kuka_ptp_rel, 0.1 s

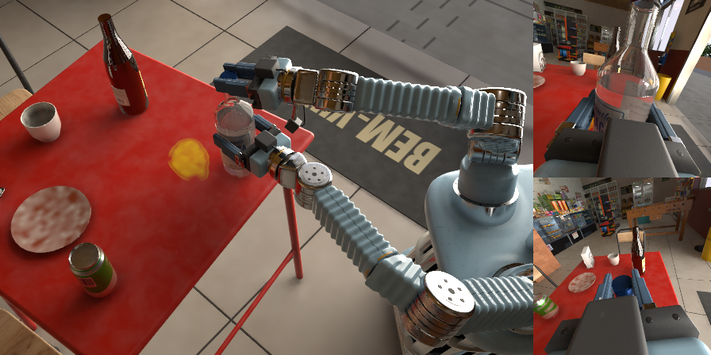R joints -72 54 -90 68 -10 30 45, 686 -131 267, 89 -43 -17, -43 -90 1, 34. L joints 11 54 64 86 25 -13 -85, 684 -132 118, 68 -73 0, -73 -68 0, 81. Torso joints 236. Camera 608 663 1000, 1 -60 -80, -100 5 -5

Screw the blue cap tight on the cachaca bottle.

R: PTP_REL {A1 3.56, A2 2.38, A3 -0.72, A4 -6.66, A5 0.23, A6 7.54, A7 2.30}
R: GRIP(24.0)
L: GRIP(70.8)
